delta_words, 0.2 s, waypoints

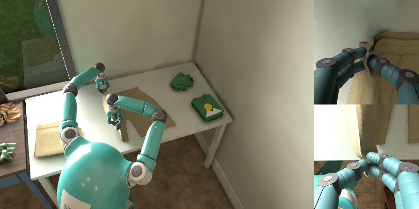R -218 1400 1031, 1 100 0, 92 -1 38, 0, tips 0 -5 145, 12 8 145, -12 8 146. L -361 1509 1423, 0 100 -1, 92 1 39, 0, tips 0 10 145, 12 -7 146, -12 -8 146. Base. Camera 1608, 3 76 65, 100 -4 0

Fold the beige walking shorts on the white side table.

R right 0t500526483i500482491m500479489 L right 0 close 1t500474485i500522488m500519490 B502499499
